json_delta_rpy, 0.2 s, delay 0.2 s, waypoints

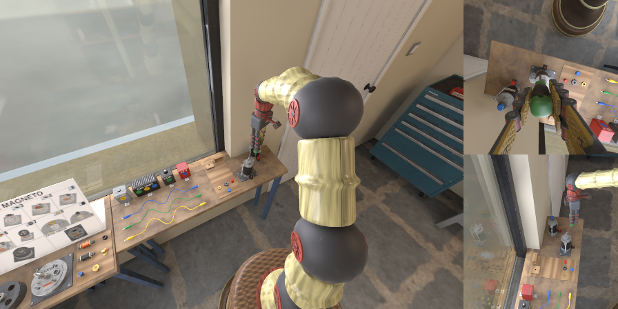R 626 -104 303, -1 0 -100, -52 86 1, 31. Camera 53 172 952, 63 -16 -76, -24 -97 0

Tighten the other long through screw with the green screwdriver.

{"arm": {"position": {"x": 22.6, "y": -13.4, "z": -0.4}, "rotation": {"roll": 0.0, "pitch": -0.2, "yaw": 55.2}, "grip": 0.14}}
